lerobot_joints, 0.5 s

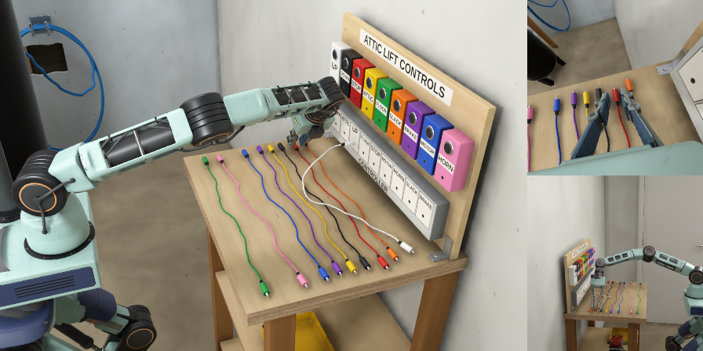R joints 16 67 53 53 -11 66 -78, 686 231 36, -1 61 -79, 100 2 0, 25. Torso joints 269. Base. Camera 159 -1032 823, 27 79 -55, 95 -32 0
{"j1.pos": 15.6, "j2.pos": 66.9, "j3.pos": 53.2, "j4.pos": 53.1, "j5.pos": -10.9, "j6.pos": 65.9, "j7.pos": -78.0, "grip.pos": 18, "t1.pos": 269.0, "forward.pos": 0.0, "left.pos": 0.0, "turn_left.pos": 0.0}

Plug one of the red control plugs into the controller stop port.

{"j1.pos": 16.2, "j2.pos": 68.6, "j3.pos": 54.7, "j4.pos": 53.4, "j5.pos": -13.2, "j6.pos": 65.0, "j7.pos": -77.7, "grip.pos": 18, "t1.pos": 268.3, "forward.pos": 0.1, "left.pos": 0.0, "turn_left.pos": 0.0}
